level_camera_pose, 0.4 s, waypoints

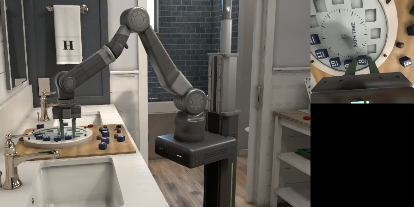R -359 364 1316, 0 100 0, 98 0 21, 33. Base. Camera 1315, 0 17 98, 100 0 0
R410591579500600500598500521033 B500500500

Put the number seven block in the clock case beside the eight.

R410588579500600500598500521040
